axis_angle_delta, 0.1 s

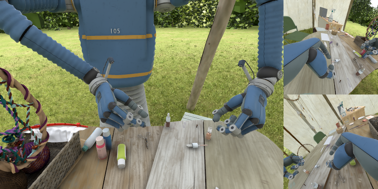R 580 132 126, 15 85 -50, 99 -17 0, 18, tips 26 44 198, 29 106 200, 10 70 119, -19 65 107. L 579 442 79, -12 -70 -71, -99 17 0, 19, tips 29 -43 176, 31 -106 178, 11 -70 120, -19 -64 107. Camera 1086 128 491, -89 2 -46, 3 100 -2

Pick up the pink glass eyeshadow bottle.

right position: 0.0 0.0 0.0; gripper: 1.8; thumb: 0.0 0.0 0.0; index: 0.0 0.1 0.0; middle: 0.1 0.0 0.0; ring: 0.0 0.0 0.0
left position: 0.0 -0.1 -0.2; rotation: -0.87 -0.30 -0.39 0.1; gripper: 1.9; thumb: 0.0 0.0 0.0; index: 0.0 0.0 0.0; middle: 0.0 0.0 0.0; ring: 0.0 0.0 0.0
